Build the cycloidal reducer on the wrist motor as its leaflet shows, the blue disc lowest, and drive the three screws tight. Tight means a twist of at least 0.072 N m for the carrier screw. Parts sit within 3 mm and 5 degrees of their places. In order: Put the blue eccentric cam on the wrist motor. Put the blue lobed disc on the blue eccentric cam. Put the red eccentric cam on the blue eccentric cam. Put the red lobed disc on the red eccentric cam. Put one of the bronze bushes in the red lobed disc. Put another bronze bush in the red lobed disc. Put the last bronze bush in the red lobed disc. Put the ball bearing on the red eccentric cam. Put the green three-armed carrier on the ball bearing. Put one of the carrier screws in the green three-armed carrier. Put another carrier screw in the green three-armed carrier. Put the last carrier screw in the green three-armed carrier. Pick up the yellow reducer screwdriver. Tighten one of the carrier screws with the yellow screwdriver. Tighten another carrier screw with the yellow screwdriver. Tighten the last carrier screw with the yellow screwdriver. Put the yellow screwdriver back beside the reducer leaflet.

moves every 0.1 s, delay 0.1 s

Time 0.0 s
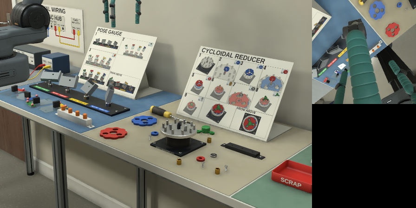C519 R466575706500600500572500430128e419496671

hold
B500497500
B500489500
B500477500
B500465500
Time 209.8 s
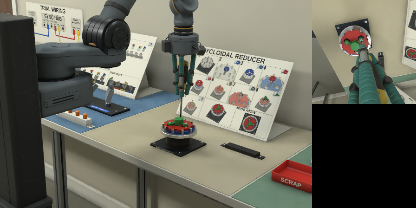C519 R524620631501600500521500598026e496502602

R500500500
R500502500
R500504500
R500504500
R500503500500505500500
R500504500500512500500
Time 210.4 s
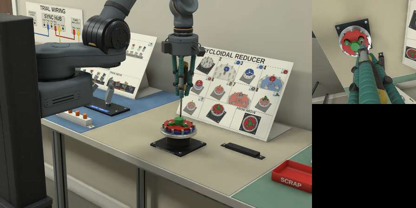C519 R524621631501600500521500598026e496503603

R500504499500519500500
R500504499500524500500
R500504499500529500500
R500504499500533500500
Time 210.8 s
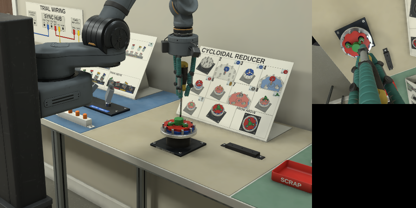C519 R524621630501600500545500589026e496503603

R500504499500536500500
R499504499500536500500
R499504500500535500500
R500504500500535500500
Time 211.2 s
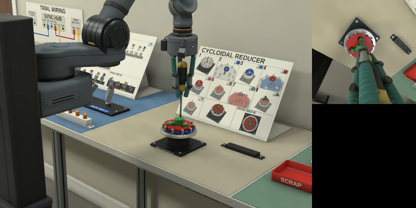C519 R524621630501600500582499557026e496502604

R500504500500536501500
R500504500501536500500
R499503500501536500500
R499503500500535500500
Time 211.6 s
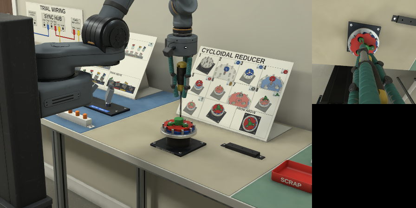C519 R523621630500600500600500508026e495501605

R499503501500535500500
R499503501500536500500
R500503501500536500500
R501500500500500500500
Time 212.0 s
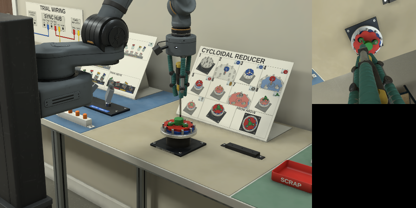C519 R522621630501600500590499457026e494501606

hold
hold
hold
hold
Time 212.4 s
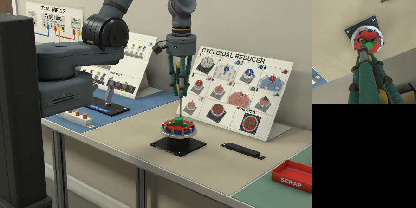C519 R523621630500600500590500457026e495501606

R500500500500502500500
R501501500500510500500
R501503501500517500500
R501503501500513500500
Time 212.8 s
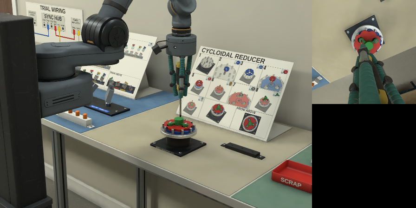C519 R523621630500600500588500452026e495501606

hold
hold
R501499500
R501494500500502499500
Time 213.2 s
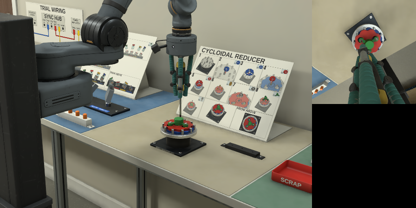C519 R522621630500600499582500443026e495501606

R503487500500508499500
R509481498500517499500
R524485492500530499500
R540498489500542500500
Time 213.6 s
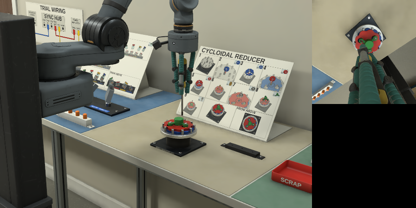C519 R524616630500600499574499433026e493499605

R549511489500547500500
R550519489500548499500
R547522488500548498500
R546522488501548498500
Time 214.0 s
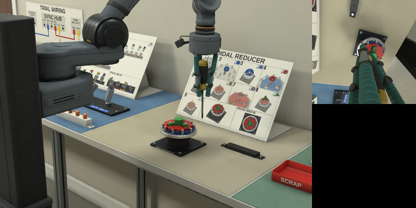C519 R543620625499600499517499401026e505506604

R548523488501548498500
R546524489500547498500
R532526493500540498500
R515525498500529498500
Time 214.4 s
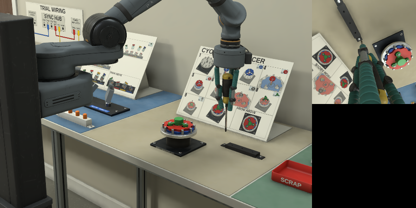C519 R563629620499600499448499415026e519520603

R504515501500515498500
R500505501500505499500
hold
hold
